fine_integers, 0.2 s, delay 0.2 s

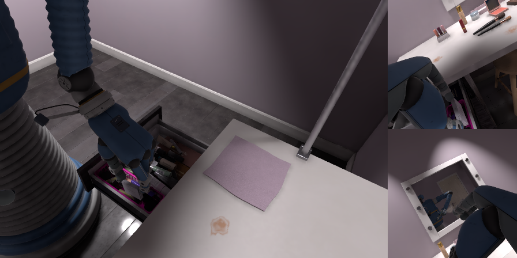R 671 -191 392, 77 59 -25, 63 -66 40, 154, tips 26 -17 196, 37 167 199, 7 168 200, -22 168 194. L 655 117 146, 7 -4 -100, -100 -7 -7, 32, tips 26 -35 198, 27 -116 199, 11 -71 101, -18 -68 90. Camera 1010 -148 775, -37 61 -70, 83 56 5
67105,-19077,39155,-20465,-12218,-18302,15360,2630,-1732,19637,3711,16702,19851,696,16783,19960,-2207,16840,19372,65460,11715,14561,-22780,21267,-1216,3238,2594,-3532,19771,2667,-11586,19945,1091,-7134,10140,-1838,-6843,9037

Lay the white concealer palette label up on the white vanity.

67090,-19097,39148,-20470,-12239,-18305,15360,2630,-1731,19637,3711,16702,19851,695,16783,19960,-2208,16840,19372,66783,12266,19771,-24749,18277,-4915,1682,2685,-4568,19597,2768,-10600,19780,1094,-7139,10133,-1835,-6764,9069
